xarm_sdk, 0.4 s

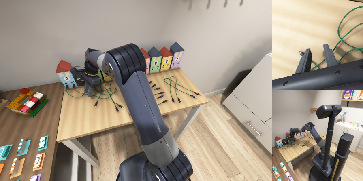R 539 272 71, -21 39 -90, 87 49 1, 31. Base. Head -16 48. Camera 17 132 600, 64 -19 -74, -28 -96 0
arm.set_servo_cartesian([538.7, 272.2, 70.7, 179.4, -26.0, 119.5])
arm.set_gripper_position(237)
base.move(0.0, 0.0, 0.0)
head.move(-16.4, 47.8)

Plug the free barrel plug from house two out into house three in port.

arm.set_servo_cartesian([506.8, 246.6, 59.0, 179.5, -25.5, 155.3])
